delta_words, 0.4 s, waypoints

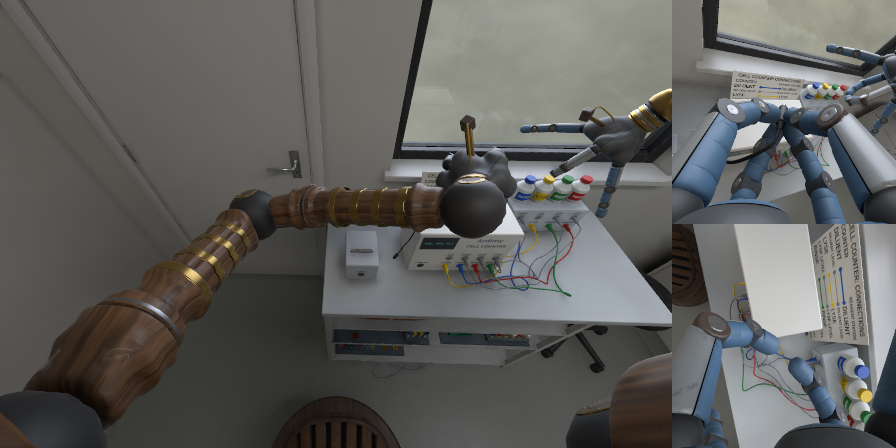R 603 485 584, -40 91 15, 77 24 60, 22, tips 0 -20 163, 146 0 157, 0 21 163, -146 0 157. L 310 391 474, 45 43 79, 46 -86 21, 6, tips 0 13 179, 19 0 178, 0 -12 179, -9 0 178. Base. Head 0 50. Camera 1754, 0 77 64, 100 0 0

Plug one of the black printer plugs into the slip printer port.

R left 3 down 1 away 4 tipaway 0 close 1t500500500i500500500m500500500r499500500 L left 3 down 1 away 5 tipaway 0 close 6t500494496i492500496m500511494r508500495 B442451501
